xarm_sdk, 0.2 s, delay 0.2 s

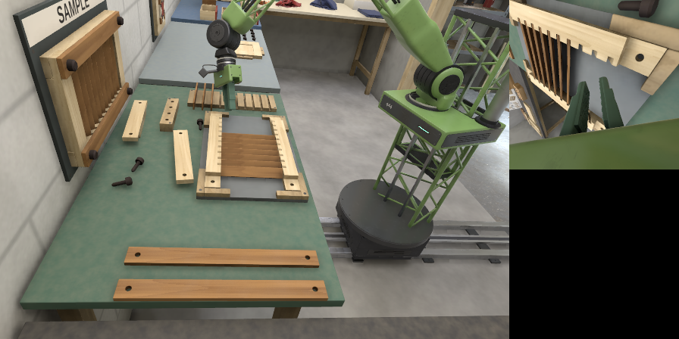R 902 -22 68, 2 56 -83, 22 -81 -54, 18. Base. Camera 1204 899 564, -33 -73 -60, -94 34 11
arm.set_servo_cartesian([901.9, -21.5, 68.5, -146.8, -7.8, 9.9])
arm.set_gripper_position(147)
base.move(0.0, 0.0, 0.0)

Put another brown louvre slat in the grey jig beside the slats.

arm.set_servo_cartesian([907.3, -93.6, 68.8, -160.8, -9.5, 35.9])
